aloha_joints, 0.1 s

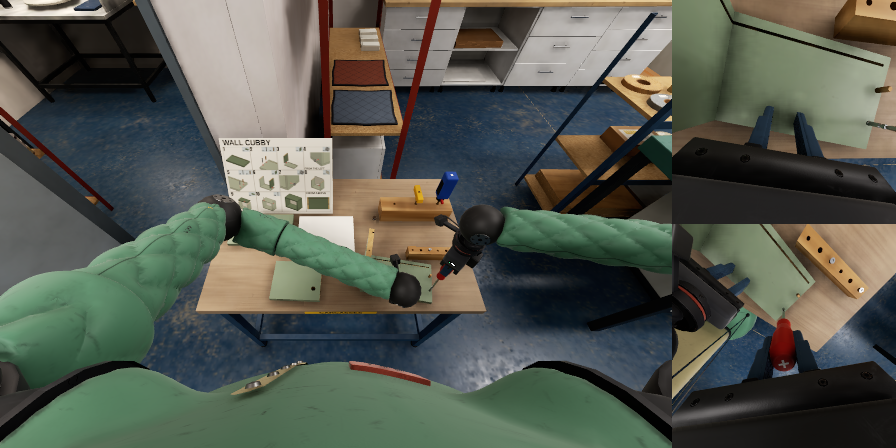R joints 58 72 -92 136 59 -75 21, 449 -319 193, 0 0 -100, 74 -68 0, 27. L joints 56 9 -111 108 26 -84 103, 454 -189 31, 38 -7 -92, -18 -98 0, 30. Torso joints 889. Base. Head 0 54. Camera 129 -4 859, 58 0 -82, 0 -100 0
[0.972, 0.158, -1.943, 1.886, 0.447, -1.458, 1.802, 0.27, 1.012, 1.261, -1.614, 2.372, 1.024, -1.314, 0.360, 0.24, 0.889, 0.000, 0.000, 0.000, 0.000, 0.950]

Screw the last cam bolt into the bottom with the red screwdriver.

[0.972, 0.160, -1.939, 1.888, 0.450, -1.459, 1.799, 0.27, 1.011, 1.262, -1.609, 2.373, 1.027, -1.316, 0.358, 0.00, 0.888, 0.000, 0.000, 0.000, 0.000, 0.950]
